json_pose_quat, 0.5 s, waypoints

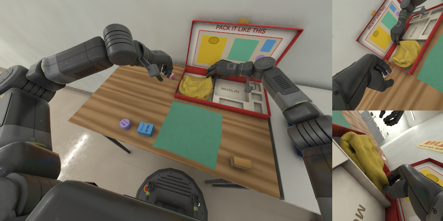R 692 -90 33, 37 44 -82, -4 89 46, 0, tips 18 46 121, 21 61 127, 4 56 125, -13 52 122, -28 54 109. L 516 130 143, 20 -1 -98, -80 57 -18, 18, tips 15 -30 125, 21 -63 126, 4 -63 125, -12 -64 121, -28 -66 109. Base. Camera 148 19 456, 53 16 -83, 24 -97 -4
{"right": {"position": [0.692, -0.090, 0.033], "rotation": [0.189, 0.025, 0.953, 0.238], "gripper": 0.000, "thumb": [0.018, 0.046, 0.121], "index": [0.021, 0.061, 0.127], "middle": [0.004, 0.056, 0.125], "ring": [-0.013, 0.052, 0.122], "little": [-0.028, 0.054, 0.109]}, "left": {"position": [0.516, 0.130, 0.143], "rotation": [0.088, -0.460, 0.882, -0.054], "gripper": 0.018, "thumb": [0.015, -0.030, 0.125], "index": [0.021, -0.063, 0.126], "middle": [0.004, -0.063, 0.125], "ring": [-0.012, -0.064, 0.121], "little": [-0.028, -0.066, 0.109]}, "base": [0.000, 0.000, 0.000]}

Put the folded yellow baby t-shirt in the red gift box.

{"right": {"position": [0.690, -0.087, 0.028], "thumb": [0.019, 0.068, 0.111], "index": [0.019, 0.040, 0.118], "middle": [0.005, 0.048, 0.121], "little": [-0.027, 0.053, 0.109]}, "left": {"gripper": 0.017, "thumb": [0.015, -0.031, 0.125]}}
